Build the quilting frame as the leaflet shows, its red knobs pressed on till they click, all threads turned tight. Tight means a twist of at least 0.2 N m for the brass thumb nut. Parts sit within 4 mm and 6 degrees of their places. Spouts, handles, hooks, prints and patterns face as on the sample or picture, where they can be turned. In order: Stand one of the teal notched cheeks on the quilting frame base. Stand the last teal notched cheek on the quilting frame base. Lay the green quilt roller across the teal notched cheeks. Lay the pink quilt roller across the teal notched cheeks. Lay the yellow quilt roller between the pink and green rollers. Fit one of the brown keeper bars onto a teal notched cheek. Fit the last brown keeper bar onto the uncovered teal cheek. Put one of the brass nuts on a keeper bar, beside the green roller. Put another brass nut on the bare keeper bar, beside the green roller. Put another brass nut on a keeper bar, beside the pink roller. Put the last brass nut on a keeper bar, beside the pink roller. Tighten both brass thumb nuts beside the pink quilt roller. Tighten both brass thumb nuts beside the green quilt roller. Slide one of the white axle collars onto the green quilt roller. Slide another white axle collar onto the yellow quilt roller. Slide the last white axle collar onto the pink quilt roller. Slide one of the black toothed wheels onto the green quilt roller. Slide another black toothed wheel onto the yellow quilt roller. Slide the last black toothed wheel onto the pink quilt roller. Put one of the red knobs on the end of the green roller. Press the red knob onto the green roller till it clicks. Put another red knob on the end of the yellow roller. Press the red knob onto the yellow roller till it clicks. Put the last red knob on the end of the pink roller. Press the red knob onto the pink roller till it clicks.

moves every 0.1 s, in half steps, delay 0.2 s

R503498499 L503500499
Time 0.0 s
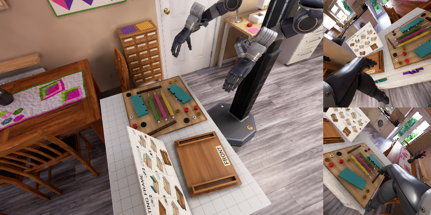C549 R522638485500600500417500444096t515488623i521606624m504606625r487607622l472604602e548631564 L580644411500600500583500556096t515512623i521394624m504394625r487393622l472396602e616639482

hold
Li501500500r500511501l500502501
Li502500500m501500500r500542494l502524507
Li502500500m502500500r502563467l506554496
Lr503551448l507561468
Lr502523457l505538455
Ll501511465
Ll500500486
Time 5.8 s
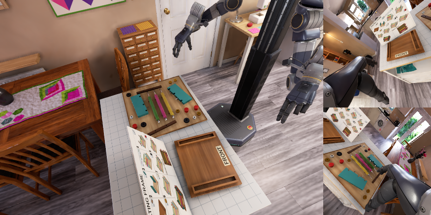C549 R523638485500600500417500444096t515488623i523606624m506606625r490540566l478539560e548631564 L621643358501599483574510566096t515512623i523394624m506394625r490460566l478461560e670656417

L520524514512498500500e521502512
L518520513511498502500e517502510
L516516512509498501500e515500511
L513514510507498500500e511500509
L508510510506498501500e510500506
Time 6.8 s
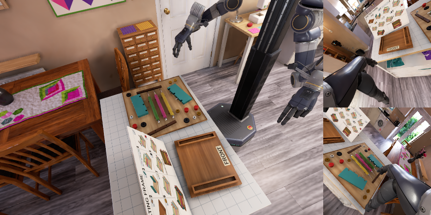C549 R523638485500600500417500444096t515488623i523606624m506606625r490540566l478539560e548631563 L628654364500600500572500569096t515512623i523394624m506394625r490460566l478461560e679658424

hold
hold
hold
L502498504
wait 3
B501502499
B505507497
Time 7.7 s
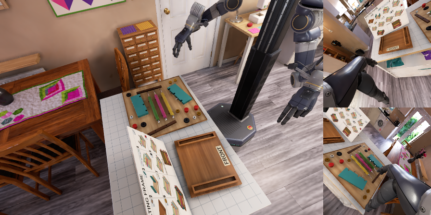C549 R522638485500600500417500444096t515488623i523606624m506606625r490540566l478539560e548631563 L628654364500600500572500569096t515512623i523394624m506394625r490460566l478461560e679658424

B511514493
B517523489
B523531486
R503500490 B528537483
B532542480
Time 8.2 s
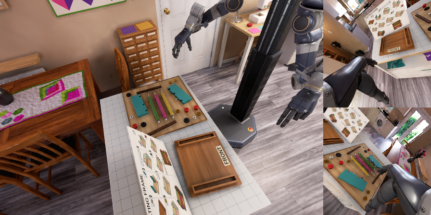C549 R521638480500600499415500447096t515488623i523606624m506606625r490540566l478539560e549631555 L624653357500600499574501567096t515512623i523394624m506394625r490460566l478461560e676658411

B535547478
B538550477
B539552475
B540553475
B540553475
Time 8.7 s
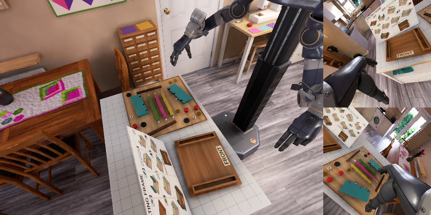C549 R518638458500600500411500454096t515488623i523606624m506606625r490540566l478539560e551632531 L610653327500600500579500561096t515512623i523394624m506394625r490460566l478461560e665658377

B539551476
B536548477
B533544479
B529539481
B525533484
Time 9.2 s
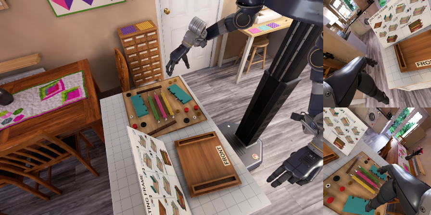C549 R511638434500600500407500462096t515488623i523606624m506606625r490540566l478539560e551632505 L591654295500600500584500554096t515512623i523394624m506394625r490460566l478461560e651658342

B520527488
B514519492
B507510495
hold
hold
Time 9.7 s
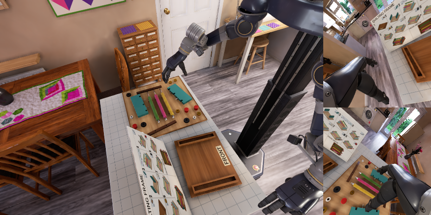C549 R506638422500600500406500467096t515488623i523606624m506606625r490540566l478539560e551632493 L579654280500600500587500549096t515512623i523394624m506394625r490460566l478461560e643658326

hold
hold
hold
hold
hold
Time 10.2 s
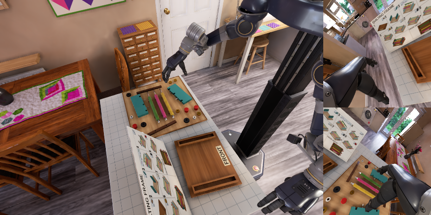C549 R507638424500600499406500467096t515488623i523606624m506606625r490540566l478539560e551632494 L580653281500600500587500549096t515512623i523394624m506394625r490460566l478461560e643658326

hold
hold
L503498503
R502502501 L502502501
R500512500e498512499 L500512500e499512498
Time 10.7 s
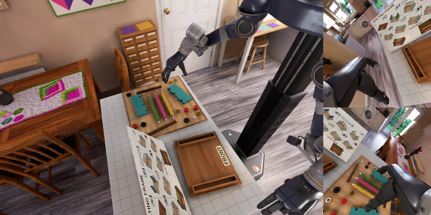C549 R507638423500600500406500467096t515488623i523606624m506606625r490540566l478539560e551632493 L579654280500600500587500549096t515512623i523394624m506394625r490460566l478461560e643658326

R502526501e498526499 L500526500e499528496
R502540501e500540500 L502540501e500540500
R502548501e504548499 L504550501e500544508
R501550502e506548500 L504550501e499546510
R501542502e502544501 L502542501e499542502
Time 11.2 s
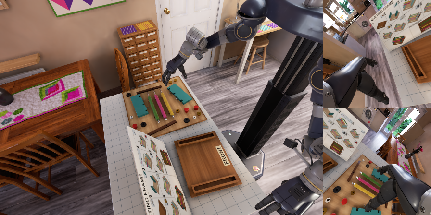C549 R507645423500600500406500467096t515488623i523606624m506606625r490540566l478539560e551640493 L579661280500600500587500549096t515512623i523394624m506394625r490460566l478461560e643666327

R502538501e498540499 L502538501e499540498
R502538499e498540499 L501538502e499540498
R502540501e498540499 L501538502e501540498
R502538501e498540499 L502538501e501540496
R504530501e494536498 L502532501e501536490
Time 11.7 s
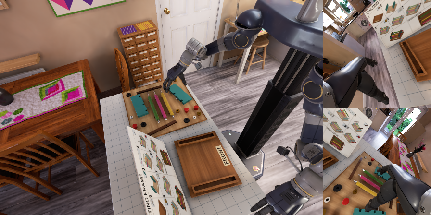C549 R507656423500600500406500467096t515488623i523606624m506606625r490540566l478539560e552649493 L579672280500600500587500549096t515512623i523394624m506394625r490460566l478461560e643675328

R504516501e492522500 L502518501e500526485
hold
R502500501
hold
hold
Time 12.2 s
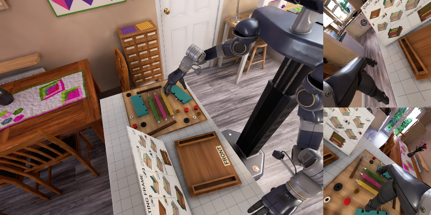C549 R507663423500600500406500467096t515488623i523606624m506606625r490540566l478539560e550657493 L579679280500600500587500549096t515512623i523394624m506394625r490460566l478461560e643683325

hold
R492502506t500505501i500495501m500495500
R480506511
R462510516t500504501m500495500
R446514522500498500500
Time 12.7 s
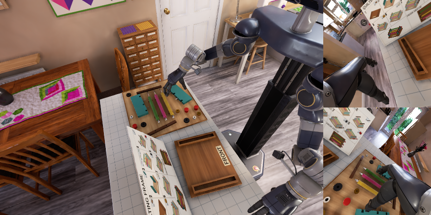C549 R506663423500600500406500467096t515489623i523604625m506605625r490540566l478539560e551657494 L579679280500600500587500549096t515512623i523394624m506394625r490460566l478461560e643683326

R427518531
R415520536499498502500
R410522537499498502500e495490505
R410524537e489484503
R410524539499498502500
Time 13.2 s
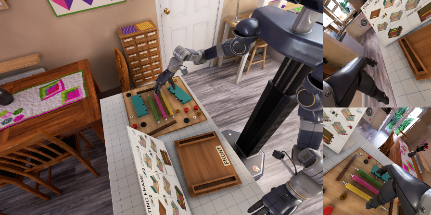C549 R489667430501600500406501465093t515493624i523600625m506600625r490540566l478539560e551656495 L579679280500600500587500549096t515512623i523394624m506394625r490460566l478461560e643683326

R410526537
R410526537499498502500
R411528535
R411530535501498502500
R411532535501498502500
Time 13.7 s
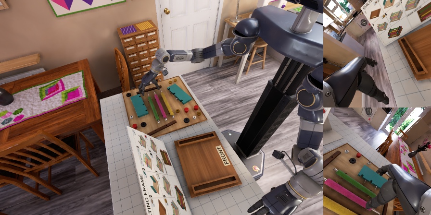C549 R464675440501600500407501464093t515493624i523600625m506600625r490540566l478539560e546652493 L579679280500600500587500549096t515512623i523394624m506394625r490460566l478461560e643683326

R415538534499498502500
R425548530499498502500
R444552521
R465552513
R486542506
